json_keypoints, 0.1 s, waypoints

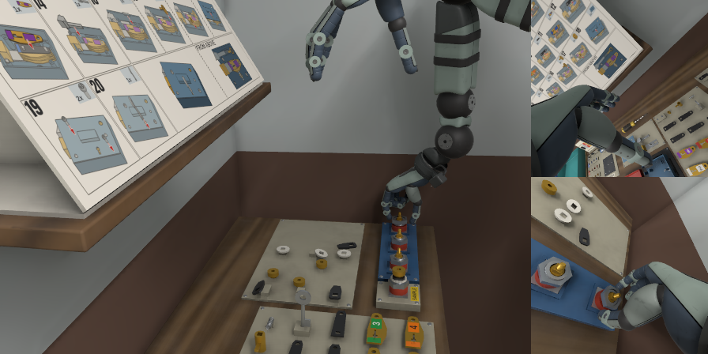R 365 -431 846, -1 0 -100, 87 -49 -1, 24, tips 13 14 104, 13 65 106, 6 37 62, -9 33 56. L 487 20 1233, 0 0 -100, -100 0 0, 81, tips 13 10 103, 18 -89 104, 3 -89 105, -11 -90 102. Base. Camera 537 585 1320, 10 -93 -34, -99 -9 -6
{"right": {"points": [367.1, -430.9, 965.9, 346.2, -420.5, 846.1, 384.6, -442.0, 845.6], "thumb": [12.8, 14.3, 104.2], "index": [13.0, 64.9, 105.5], "middle": [5.7, 36.9, 62.2], "ring": [-8.6, 33.4, 55.5]}, "left": {"points": [486.7, 19.8, 1353.4, 436.2, 20.1, 1233.5, 536.8, 20.1, 1233.3], "thumb": [12.6, 10.3, 103.3], "index": [17.7, -89.0, 104.3], "middle": [3.3, -89.5, 105.3], "ring": [-10.6, -90.1, 102.1]}, "base": [0.0, 0.0, 0.000]}

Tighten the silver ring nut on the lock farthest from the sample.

{"right": {"points": [368.2, -431.4, 965.9, 350.1, -428.5, 846.0, 384.1, -434.0, 845.7], "thumb": [12.8, 23.3, 103.2], "index": [13.0, 55.9, 104.5], "middle": [5.7, 37.0, 61.5], "ring": [-8.6, 34.4, 53.5]}, "left": {"points": [487.2, 21.1, 1353.1, 436.8, 21.2, 1233.2, 537.4, 21.2, 1233.1]}, "base": [0.6, -0.6, 0.000]}
